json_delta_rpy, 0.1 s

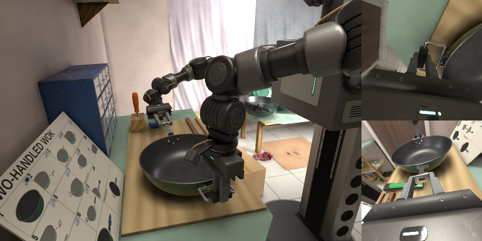R 626 -161 117, -17 94 -29, 98 18 0, 38. L 541 305 104, 0 0 -100, 18 -98 0, 19. Base. Camera 699 729 475, -15 -92 -36, -98 18 -5

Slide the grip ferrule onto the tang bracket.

{"right": {"position": {"x": 0.1, "y": 1.6, "z": -0.4}, "grip": 0.26}, "left": {"grip": 0.00}}
